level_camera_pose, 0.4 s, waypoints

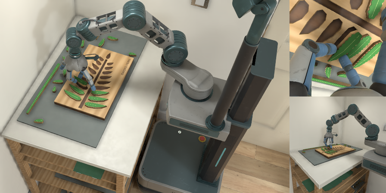R -224 1418 1120, -1 100 -7, -61 -6 -79, 13, tips 0 -16 157, 106 0 151, 0 16 157, -106 0 151. Base. Camera 1491, 6 81 59, 100 -8 0
R444854530499600493439494421013t500500500i500500500m500500500r500500500 B500500500

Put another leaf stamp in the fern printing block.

R444858530499600493439493421000t500504498m500494497
